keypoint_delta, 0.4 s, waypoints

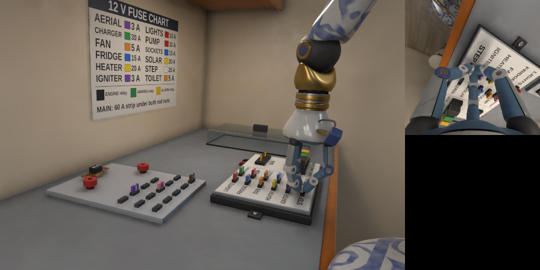R 203 208 549, -1 100 -2, -91 0 42, 0, tips 0 -9 145, 5 6 144, -4 5 144. Base. Camera 254, 1 21 98, 100 -5 0

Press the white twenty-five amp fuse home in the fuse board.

R500496503543500478455500518t500533472i464477457m536477457 B500500500
